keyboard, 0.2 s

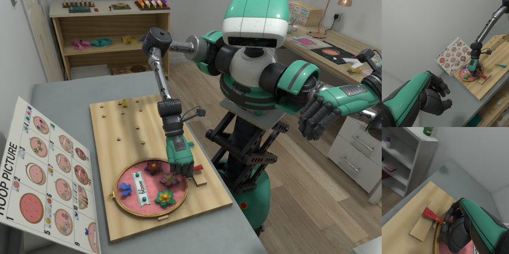R 16 640 572, 2 100 0, 37 -1 -93, 1, tips 17 35 106, 19 55 108, 7 45 63, -10 43 56, -22 42 51. L 291 347 457, -26 97 -2, 96 26 13, 12, tips 15 -33 125, 21 -60 125, 4 -60 126, -12 -61 122, -28 -63 109. Base. Camera 1504, 4 61 79, 100 -6 0

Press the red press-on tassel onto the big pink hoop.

R> a1 f5 s1 e1 x1
